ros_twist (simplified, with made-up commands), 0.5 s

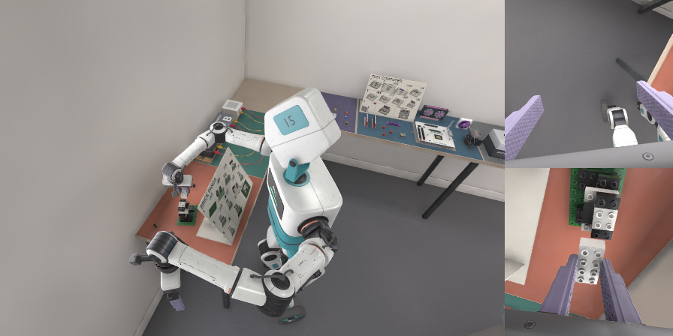R 522 -286 959, -8 -32 -94, 97 -23 -1, 30. L 532 255 1149, 0 0 -100, 0 -100 0, 128. Base. Camera 400 601 2029, -17 -67 -73, -98 21 4

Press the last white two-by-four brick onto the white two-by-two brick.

right_twist: {linear: {x: 0.044, y: 0.077, z: -0.028}, angular: {x: 0.00, y: -0.01, z: 0.04}}
right_gripper: {position: 0.020}
left_twist: {linear: {x: 0.000, y: 0.000, z: 0.000}, angular: {x: 0.00, y: 0.00, z: 0.00}}
left_gripper: {position: 0.128}
cmd_vel: {linear: {x: 0.000, y: 0.000}, angular: {z: 0.000}}
